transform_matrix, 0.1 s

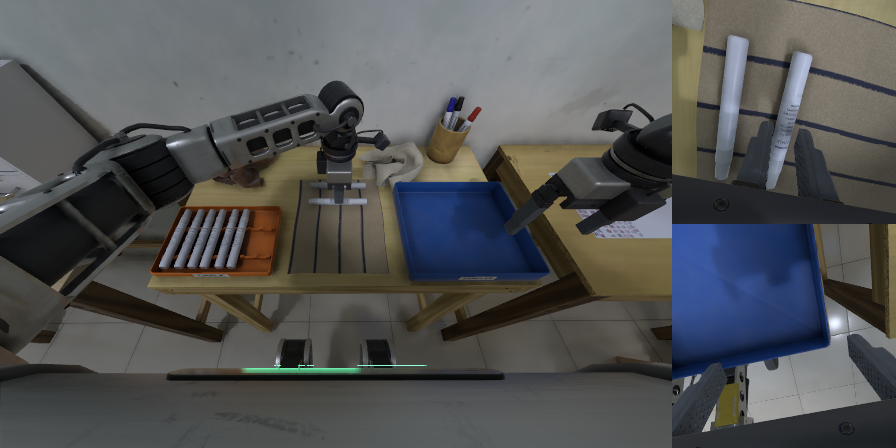R 310 -348 138, 0 0 -100, 0 -100 0, 110. L 468 -8 37, 0 0 -100, -100 1 0, 21. Base. Head 0 56. Camera 111 0 441, 56 0 -83, 0 -100 0
right matrix: 1.000 0.001 0.000 0.310 0.001 -1.000 0.000 -0.348 0.000 0.000 -1.000 0.138; gripper: 0.110
left matrix: -0.008 -1.000 0.004 0.468 -1.000 0.008 -0.002 -0.008 0.002 -0.004 -1.000 0.037; gripper: 0.021
base: 0.000 0.000 0.000
head: -0.001 0.980

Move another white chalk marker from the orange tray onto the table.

left matrix: -0.047 -0.999 0.003 0.468 -0.999 0.047 -0.002 -0.006 0.001 -0.004 -1.000 0.051
head: -0.003 0.978
